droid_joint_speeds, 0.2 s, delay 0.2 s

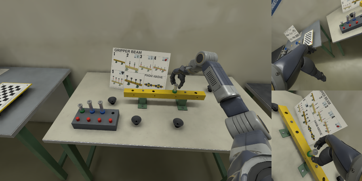R joints 51 72 -50 54 63 -73 -20, 638 -436 169, 0 0 -100, 98 17 0, 33, tips 15 22 124, 24 70 125, 6 70 126, -10 42 57, -22 41 51. L joints 99 84 -39 103 93 -104 3, 327 453 351, 0 0 -100, -100 0 0, 96, tips 15 12 123, 21 -106 124, 4 -106 125, -13 -107 122, -28 -104 102. Torso joints 575. Base. Head -17 39. Camera 115 -25 627, 74 -23 -63, -29 -96 0

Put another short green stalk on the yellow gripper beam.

[-0.04, 0.12, 0.05, 0.04, 0.01, -0.12, 0.10, 0.46, 0.000, 0.000, 0.000, 0.000, 0.000, 0.000, 0.000, 0.000, 0.000, 0.000, 0.000, 0.000, 0.002, 0.000, 0.007, 0.00, 0.00, 0.00, 0.00, 0.00, 0.00, 0.00, 0.00, 0.000, 0.000, 0.000, 0.000, 0.000, 0.000, 0.000, 0.000, 0.000, 0.000, 0.000, 0.000, 0.000, 0.000, 0.000, 0.000, 0.000, 0.000, 0.00, 0.00, 0.00]
